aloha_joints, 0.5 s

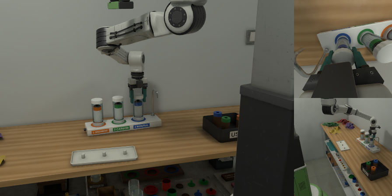R joints -30 78 109 71 -84 -68 146, 861 -78 149, 0 0 -100, 16 99 0, 58. Torso joints 590. Base. Camera -515 594 613, 85 -45 -28, -47 -88 -2
[-0.530, 1.354, 1.899, 1.231, -1.463, -1.192, 2.545, 0.62, 0.590, 0.000, 0.000, 0.000]

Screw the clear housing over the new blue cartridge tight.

[-0.529, 1.353, 1.898, 1.229, -1.463, -1.193, 2.551, 0.78, 0.590, 0.000, 0.000, 0.000]
